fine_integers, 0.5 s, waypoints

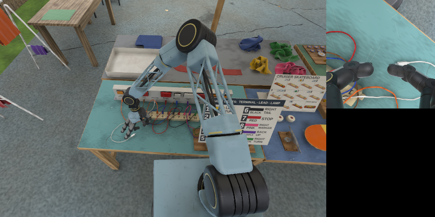R 494 337 952, -22 -10 -97, -48 88 1, 24, tips 0 -25 157, 30 122 160, 0 22 160, -30 125 157. Base. Head -2 57. Camera 11 201 1912, 55 -1 -84, -3 -100 0
49430,33688,95215,7180,-28140,701,2357,0,-2458,15750,3034,12185,15956,0,2229,16013,-3034,12476,15694,0,0,0,-276,9880

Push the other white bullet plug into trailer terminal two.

47621,37485,94669,-1183,-31935,-657,2407,0,-2487,15796,3034,12545,15616,0,2261,16004,-3034,12495,15714,1,6,-2,-289,9874
